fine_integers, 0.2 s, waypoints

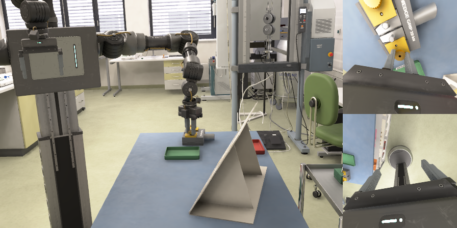R 379 -79 413, 0 0 -100, 0 -100 0, 110. L 275 549 67, 0 0 -100, 94 35 0, 25. Base. Camera 1673 -185 562, -88 40 -25, 42 90 -4
37868,-7942,41338,31406,-6,-4,11000,27512,54853,6665,-17950,-25747,-39,2505,0,0,0

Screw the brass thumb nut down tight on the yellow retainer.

37905,-8044,41314,31415,-6,-4,11000,27532,54784,6774,-23763,-20516,-47,0,119,3,-5
